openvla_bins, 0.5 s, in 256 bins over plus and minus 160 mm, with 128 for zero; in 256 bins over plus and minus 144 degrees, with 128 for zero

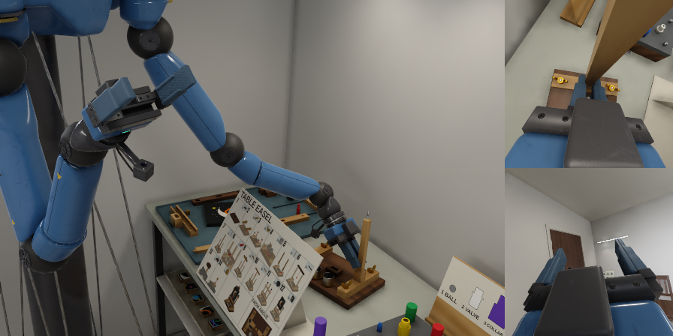R -126 -110 694, 64 -32 -70, -64 29 -72, 94. L 305 272 1521, 46 87 -20, -74 24 -63, 15. Base. Camera 943, 3 -92 -40

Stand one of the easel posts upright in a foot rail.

128 128 128 128 128 128 255 128 128 128 128 128 128 108 128 128 128
